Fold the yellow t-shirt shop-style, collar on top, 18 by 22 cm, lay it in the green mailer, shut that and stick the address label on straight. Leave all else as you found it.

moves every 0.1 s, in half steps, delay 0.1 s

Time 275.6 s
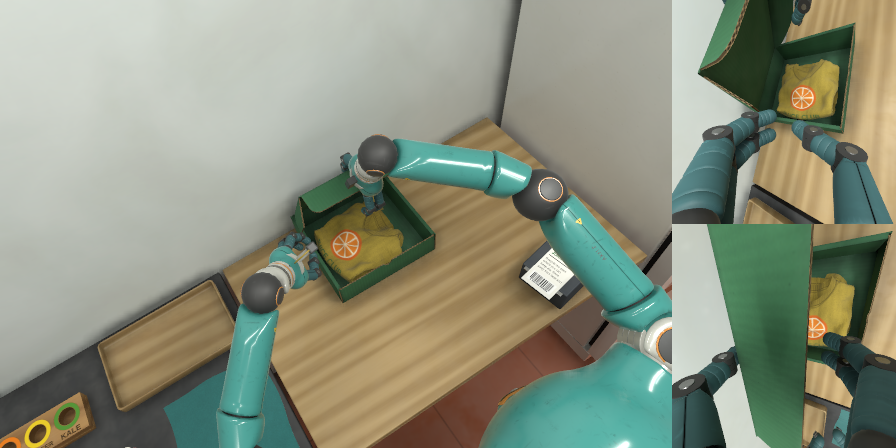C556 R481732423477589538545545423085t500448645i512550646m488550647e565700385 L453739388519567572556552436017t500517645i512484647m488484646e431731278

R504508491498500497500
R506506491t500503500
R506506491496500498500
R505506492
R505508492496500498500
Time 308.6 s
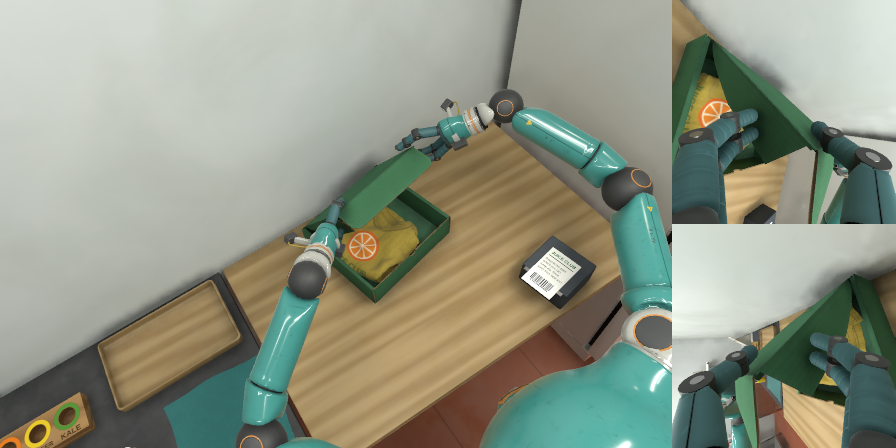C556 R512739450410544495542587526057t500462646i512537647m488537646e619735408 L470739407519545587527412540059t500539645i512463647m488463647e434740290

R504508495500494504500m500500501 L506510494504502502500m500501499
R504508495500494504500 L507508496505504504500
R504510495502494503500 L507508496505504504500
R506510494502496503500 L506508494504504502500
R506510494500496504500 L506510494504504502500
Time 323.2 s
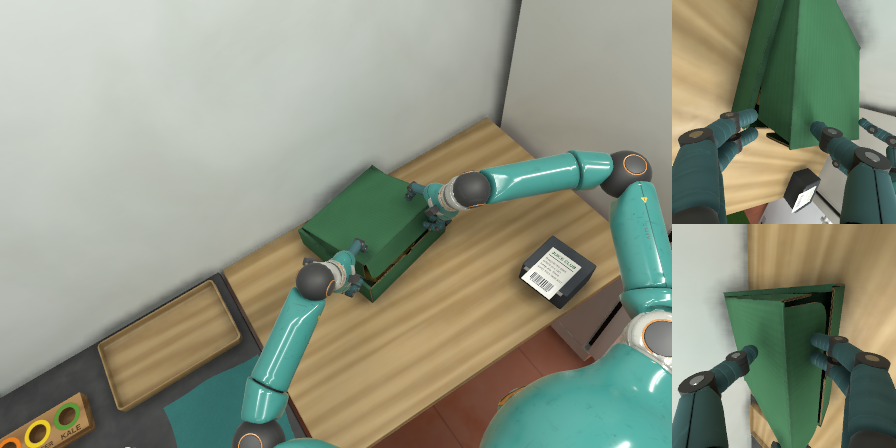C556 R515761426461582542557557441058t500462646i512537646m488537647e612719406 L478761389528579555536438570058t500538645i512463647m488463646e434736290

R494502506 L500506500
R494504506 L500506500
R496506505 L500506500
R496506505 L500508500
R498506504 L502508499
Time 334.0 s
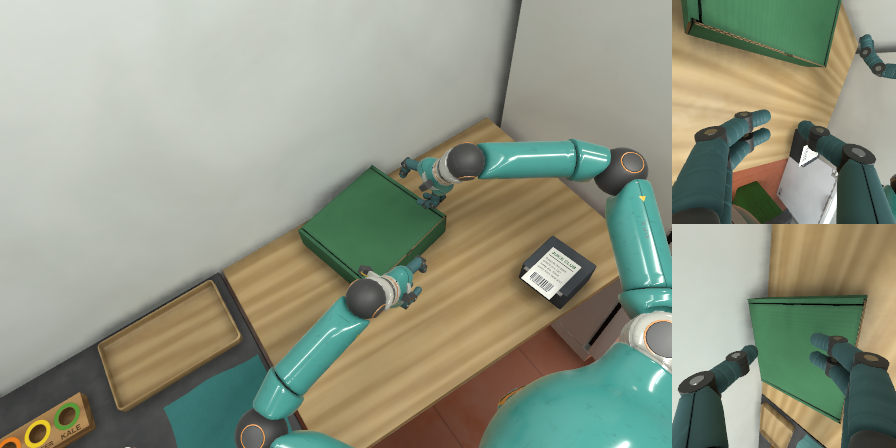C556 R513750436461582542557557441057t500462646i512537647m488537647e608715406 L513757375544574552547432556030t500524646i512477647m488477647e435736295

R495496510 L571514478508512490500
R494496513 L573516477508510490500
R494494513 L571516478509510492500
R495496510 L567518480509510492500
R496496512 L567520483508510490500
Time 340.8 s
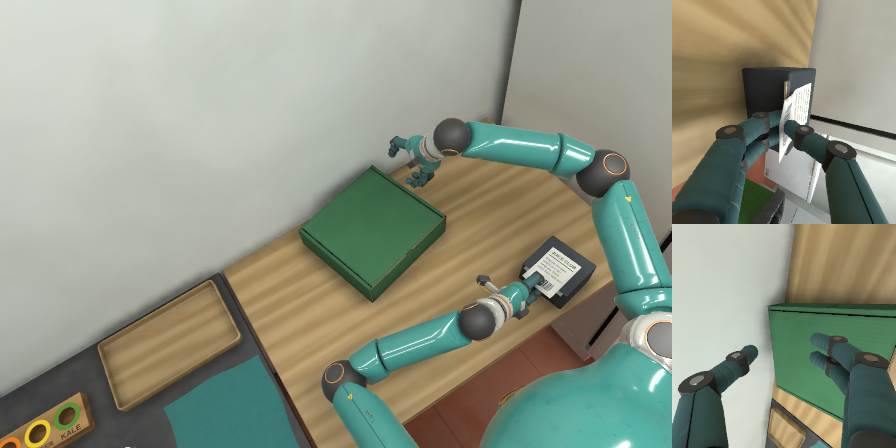C556 R508746448461582542557557441057t500462646i512537647m488537647e601715405 L577777378569549554538413530000t500508645i512494646m488494646e467769325

L501488502
L501486502
L501486502
L502488503
L502490503
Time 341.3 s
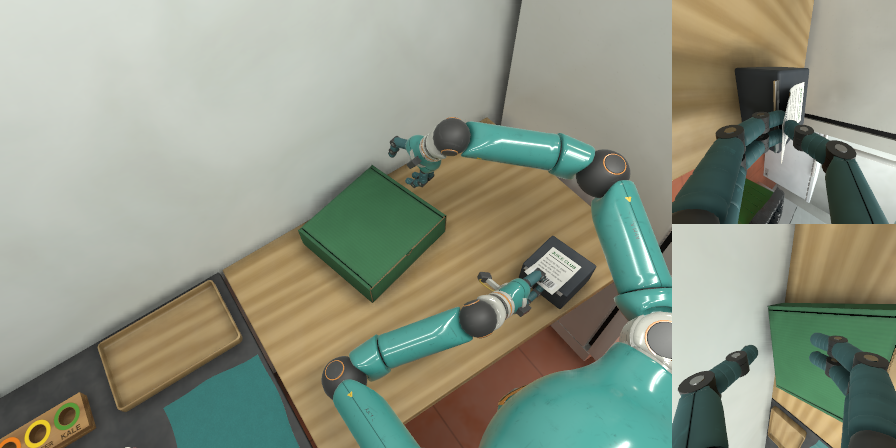C556 R508746448461582542557557441057t500462646i512537647m488537647e601715405 L577774378569549554538413530000t500507645i512494646m488494646e467767326

L504488502
L504488502
L504488502
L501490502
L501490502
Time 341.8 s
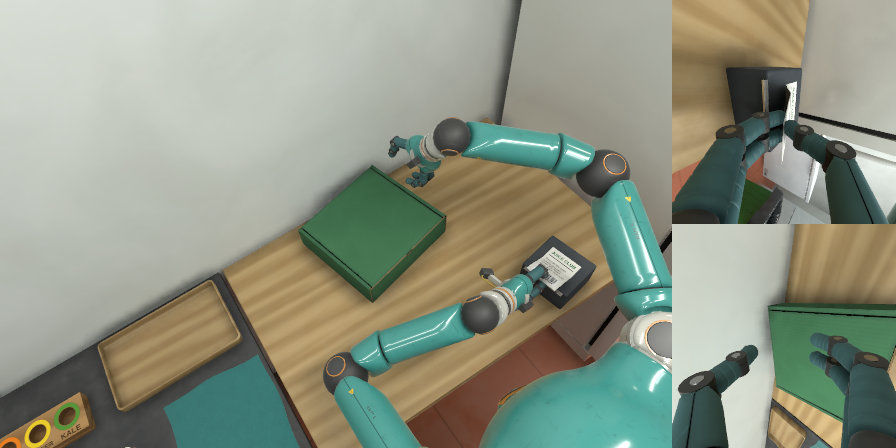C556 R508746448461582542557557441057t500462646i512537647m488537647e601715405 L578771379569549554538413530000t500507645i512494646m488494646e468765328

L502490503
L504488502
L504488502
L504488502
L501488502
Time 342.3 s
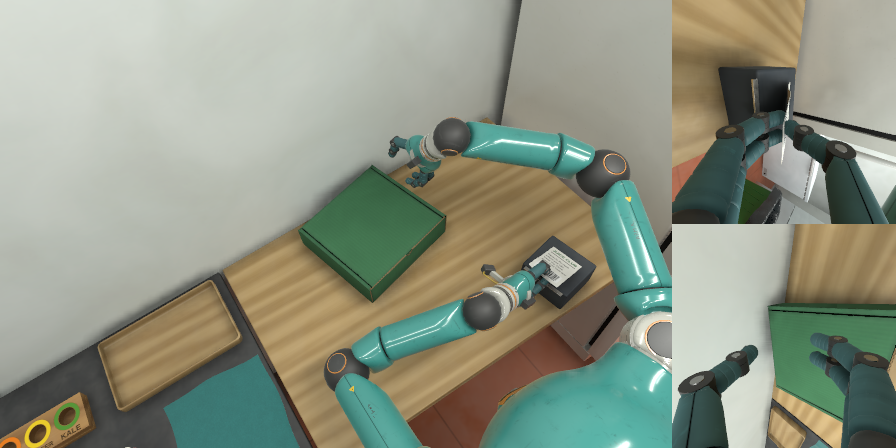C556 R508746448461582542557557441057t500462646i512537647m488537647e601715405 L579768380569549554538413530000t500507645i512494646m488494646e469763329

L501490502
L501490502e499488505
L504490502e501488506
L504488502e500490504
L503488501e499492503
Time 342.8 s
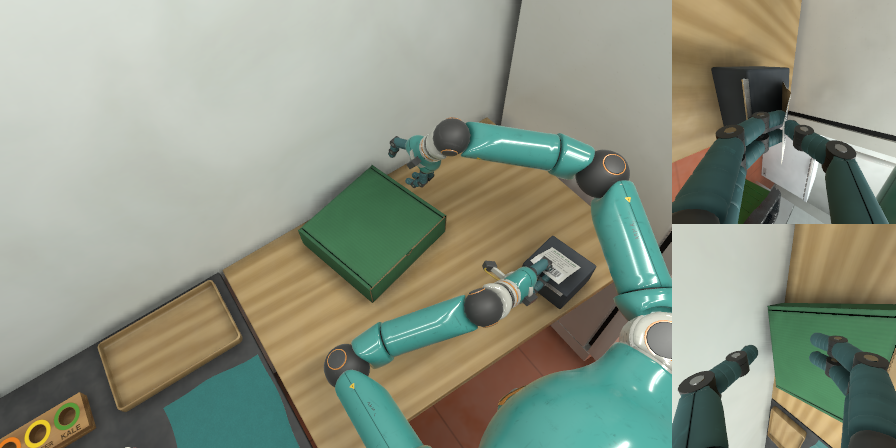C556 R508745448461582542557557441057t500462646i512537647m488537647e601715405 L579765380569549554538413530000t500507645i512494646m488494646e470760330

L501490502e499492503
L500488500m500505498
L500488500
L499488498
L497488499
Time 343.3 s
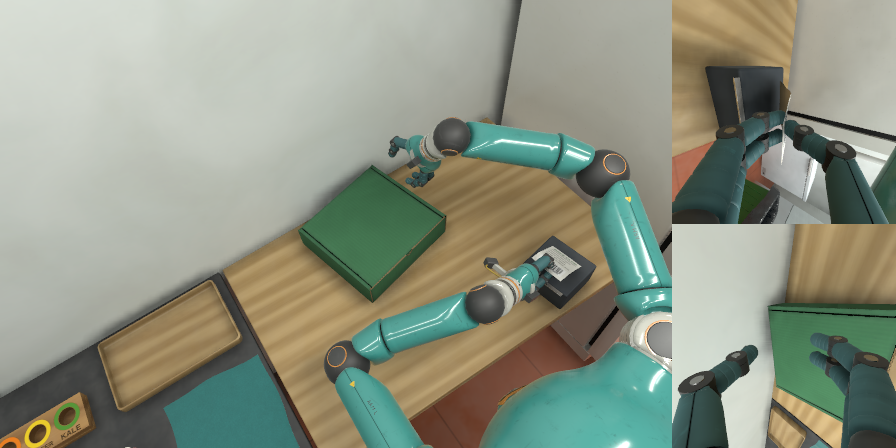C556 R508746448461582542557557441057t500462646i512537647m488537647e601715405 L579762380569549554538413530000t500507645i512494646m488494646e470758331

L496490498
L495492496
L495494496
L496496498
hold
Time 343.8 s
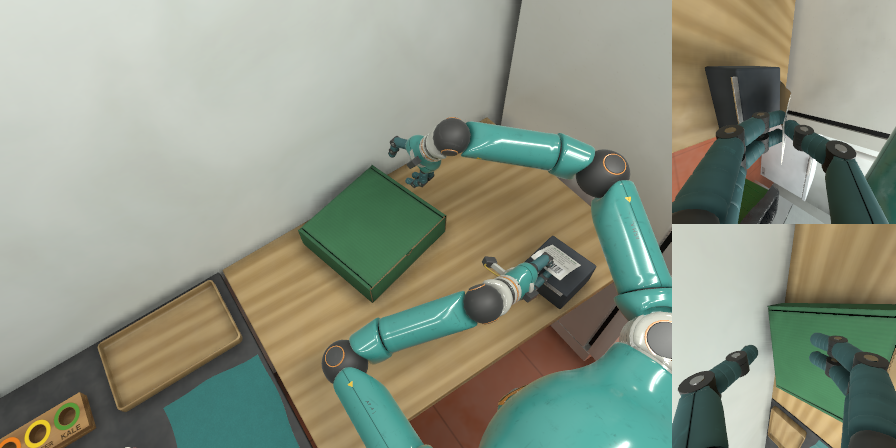C556 R508746448461582542557557441057t500462646i512537647m488537647e601715405 L578760379569549554538413530000t500507645i512494646m488494646e469757331

L500498500
hold
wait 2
L496500500
L490498499
L480496498
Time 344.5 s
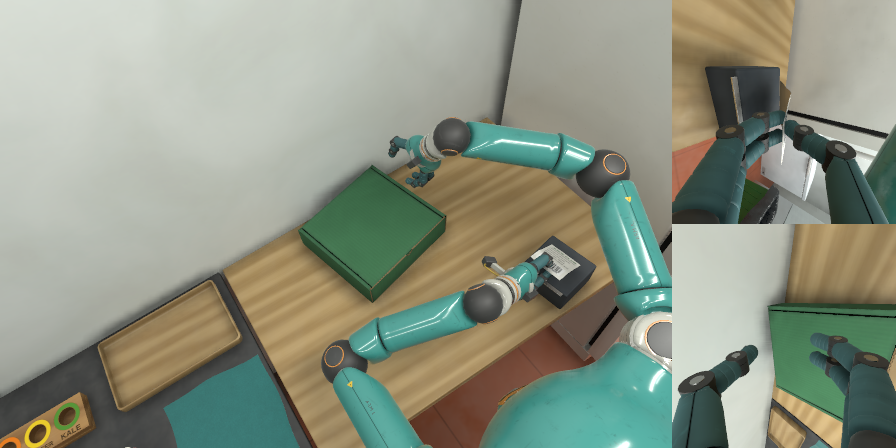C556 R508746448461582542557557441057t500462646i512537647m488537647e601715405 L577760379569549554538413530000t500507645i512494646m488494646e468756330

L472494496
L463492497
L460492499
L456494501
L454494502500498500500e462490472
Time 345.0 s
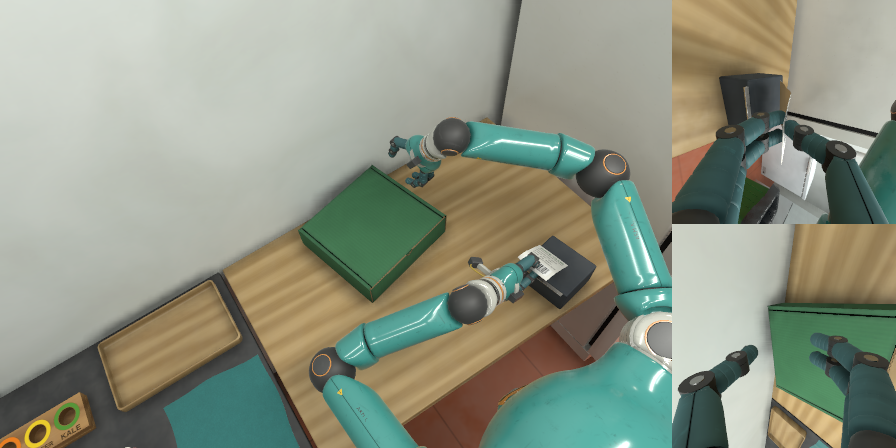C556 R508746448461582542557557441057t500462646i512537647m488537647e601715405 L568758379569549554538413530000t500507645i512494646m488494646e460755325

L454492502
L454492505
L455494506
L454496509
L454496509
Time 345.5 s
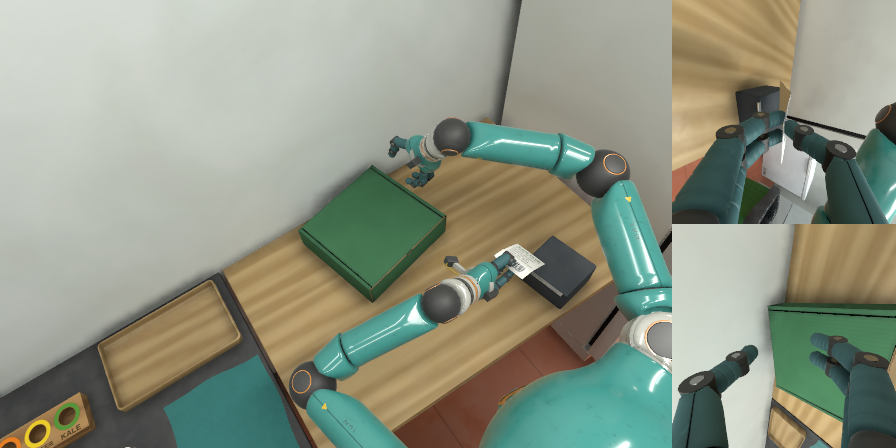C556 R508746448461582542557557441057t500462646i512537647m488537647e601715405 L556756380568549555538413530000t500507645i512494646m488494646e451753317

L452494510
L452494510500498500500
L453496512
L454498514
L453498515
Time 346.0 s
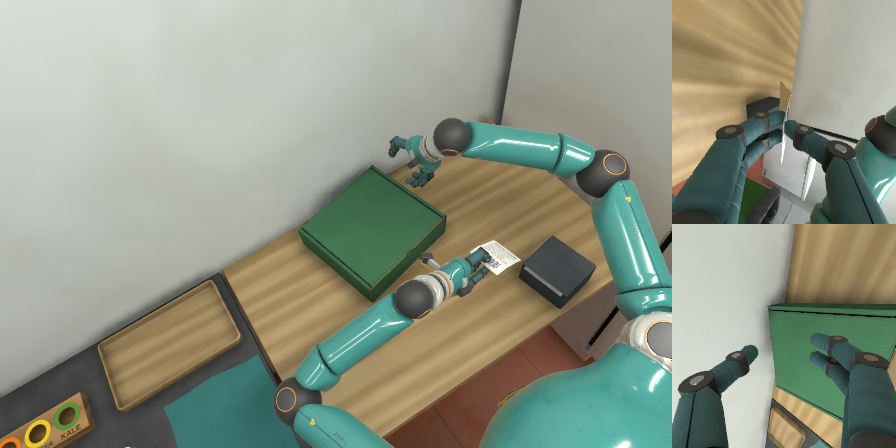C556 R508746448461582542557557441057t500462646i512537647m488537647e601715405 L544755383568549555538413531000t500507645i512494646m488494646e445752310

L453498515
L454498516500498500500
L455500518
L455500518
L453500519e491494485
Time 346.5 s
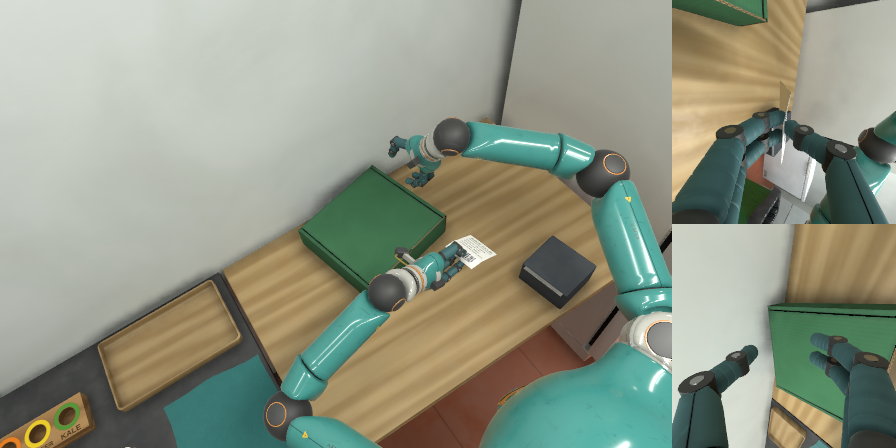C556 R508746448461582542557557441057t500462646i512537647m488537647e601715405 L531755387567549555537413531000t500507645i512494646m488494646e441752304

L452502522
L452502525
L452502525500498500500
L451502527t500489495m500504499
L449502528
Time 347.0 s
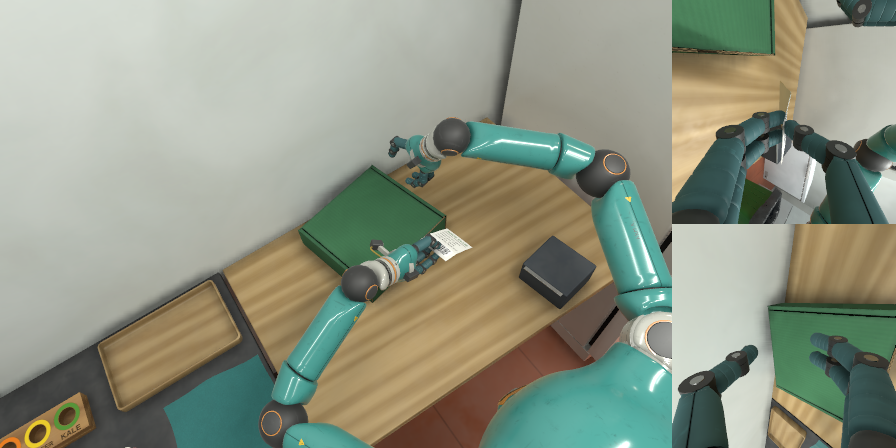C556 R508746448461582542557557441057t500462646i512537647m488537647e601715405 L518755394567549556537413531000t500507645i512494646m488494646e440752302

L449502531
L449502531499498503500
L450502533
L449502536
L446502538
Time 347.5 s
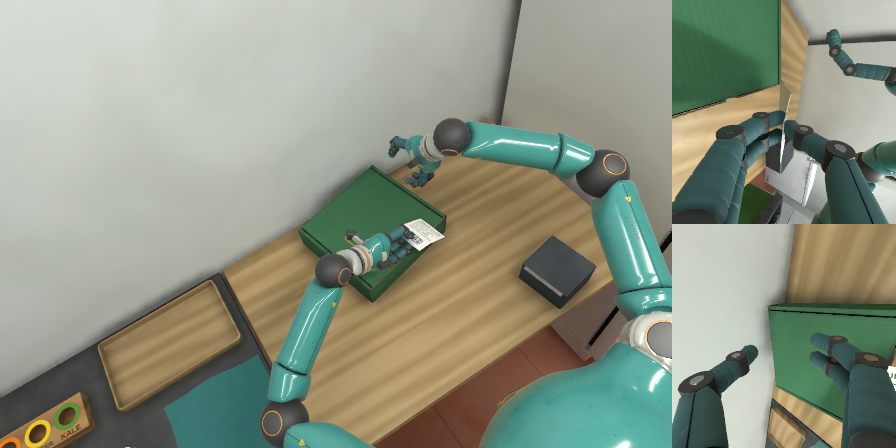C556 R508746448461582542557557441057t500462646i512537647m488537647e601715405 L504755402566549556538413532000t500507645i512494646m488493646e441753304

L446502538
L448504538500498500500
L447506539
L446506542
L447504544
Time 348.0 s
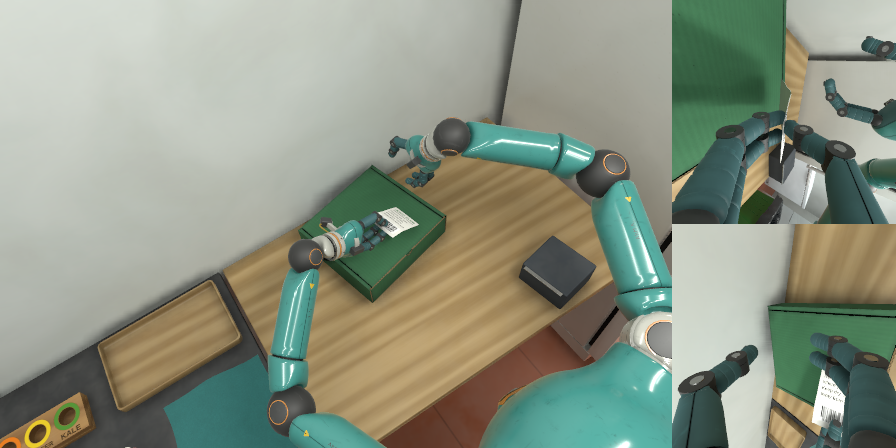C556 R508746448461582542557557441057t500462646i512537647m488537647e601715405 L490756413566549557537413532000t500507645i512494646m488493646e445751310

L452506541
L458504535m500506498
L470504523
L482502513
L492500507
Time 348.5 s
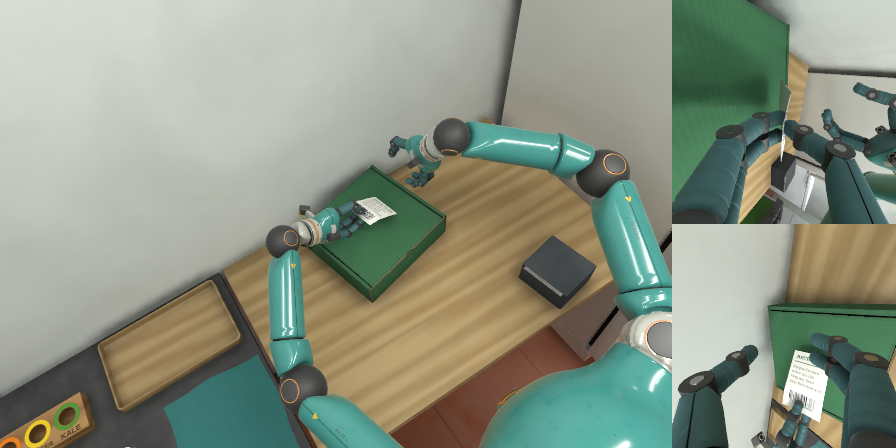C556 R508746448461582542557557441057t500462646i512537647m488537647e601715405 L479757422566549557537413532000t500507645i512494646m488494646e451748318

hold
hold
hold
R498502501 L501502502
R497504502
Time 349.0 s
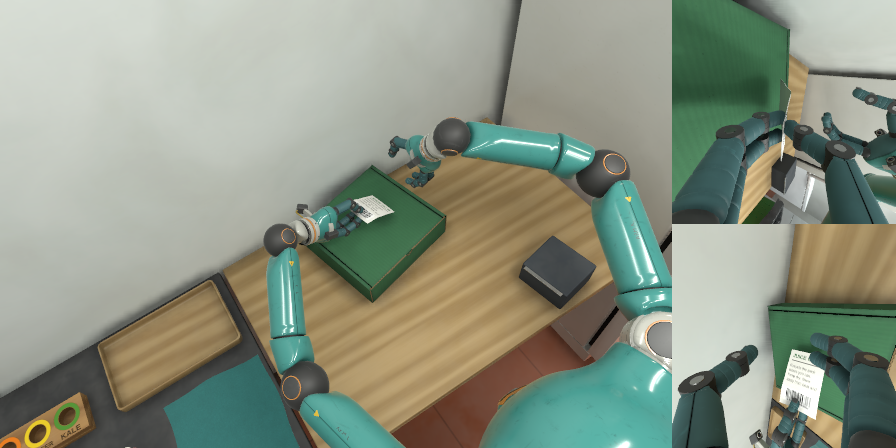C556 R508746448461582542557557441057t500462646i512537647m488537647e600715405 L479757423566549557537413532000t500507645i512494646m488494646e451748318

R494508501 L505504504500502500500
R491510501 L506504506500504500500
R488514500 L507506508500504500500
R487516501 L507508508500506500500
R487516501 L506508506
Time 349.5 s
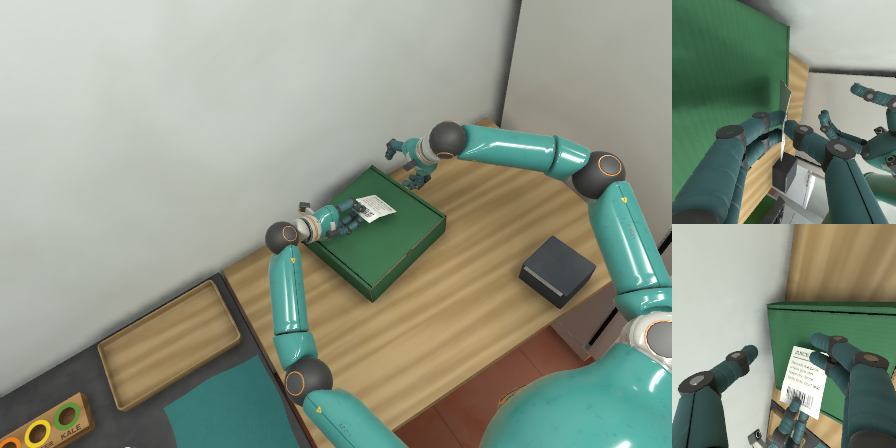C556 R505749448461582542557557441057t500462646i512537647m488537647e598717405 L480759424568549554538413531000t500507645i512494646m488494646e453748321

R487516501499500503500 L505508504500502500500
R487516501 L503512501
R488516503 L501514502
R487516501 L501512502
R487516501 L501512502
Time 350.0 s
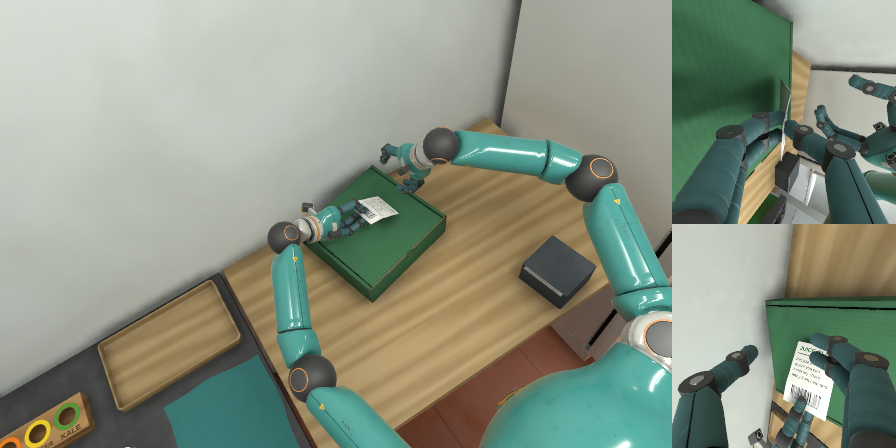C556 R501753448460582541556558440057t500462646i512537647m488537647e596719405 L481762425568549554539413530000t500507645i512494646m488494646e454749321

R487516501 L499512498
R487516501 L496510498
R487516501 L495510496
R487516501 L494510494
R487516501 L494510494
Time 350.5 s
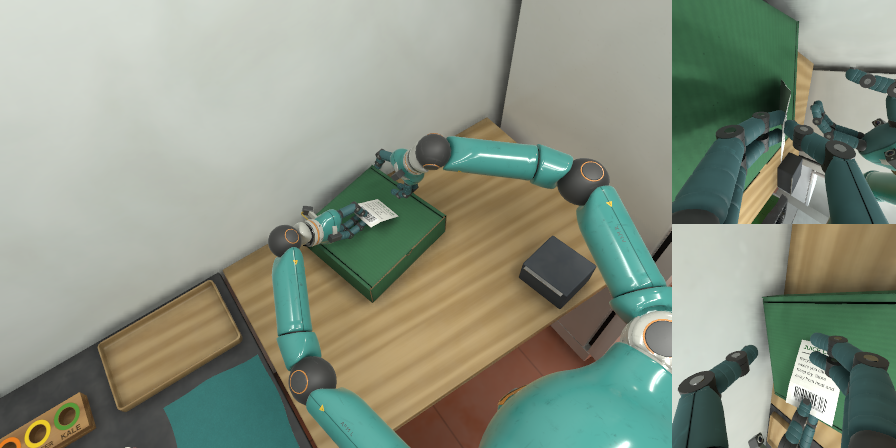C556 R498758449460582541556558441057t500462646i512537647m488537647e592721405 L480765424568549554539413530000t500507645i512494646m488494646e454751320

R488516500 L494510494
R488516500 L495510496
R487516501 L496510498
R488514503 L498510497
R489512502 L498508497
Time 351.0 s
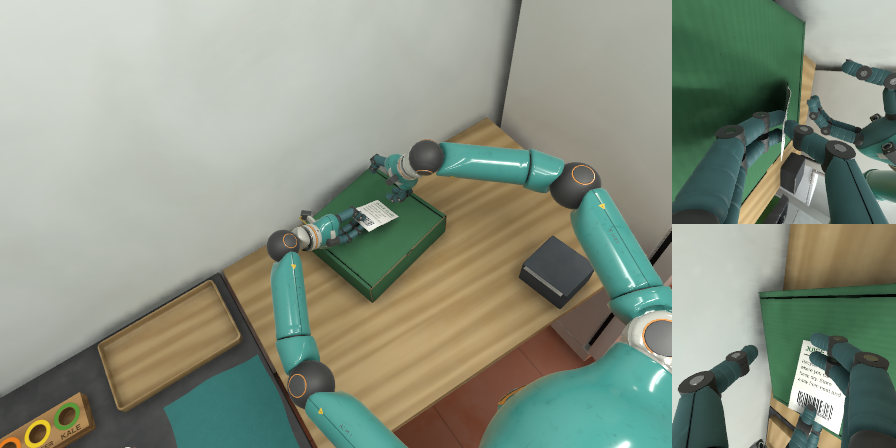C556 R494762449460582541556558441057t500462646i512537647m488537647e589723405 L479767423568549554539413530000t500507645i512494646m488494646e453752319

R493510500 L498504497
R496506500 L499502498
L500502500
hold
hold
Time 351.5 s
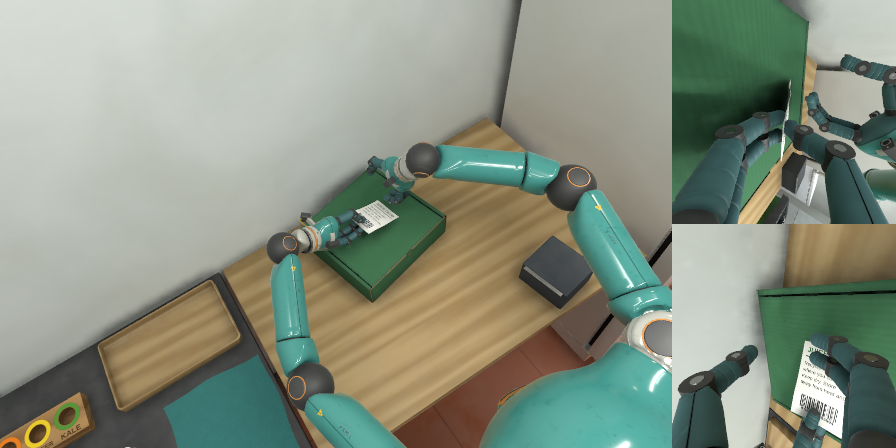C556 R493763449460582541556558441057t500462646i512537647m488537647e588724405 L479768423568549554539413530000t500507645i512494646m488494646e453753319

hold
R501502497
R500506496
R499508494
R500510493
R499510494
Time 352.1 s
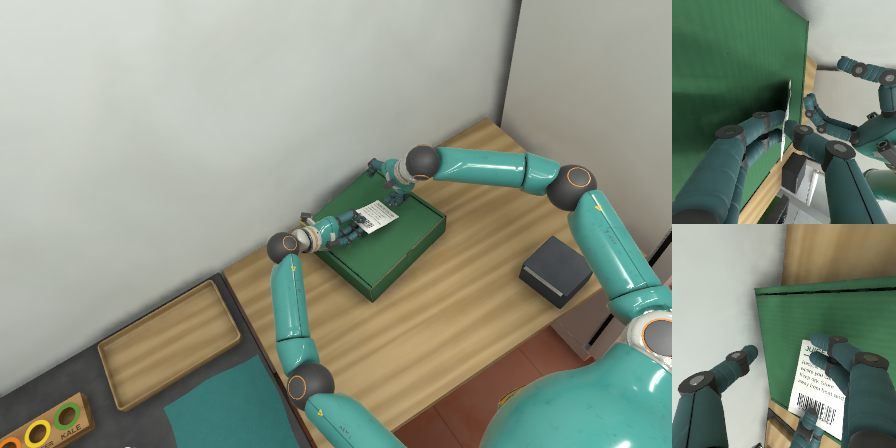C556 R493765448460582541556558441057t500462646i512537647m488537647e588725405 L479768423568549554539413530000t500507645i512494646m488494646e453753319

R497510495
R495510496
R495510496
R498510497
R498512497 Li500507498m500507497
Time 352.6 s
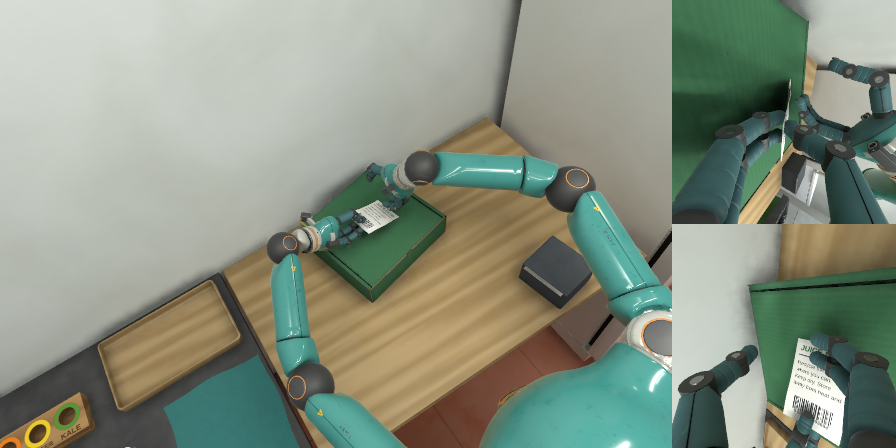C556 R492767447460582542556558441057t500462646i512537647m488537647e588726405 L479768423568549554539413530000t500507645i512494646m488494646e453753319

R499512498
R499512498
R500510500
R500508500
R500506500
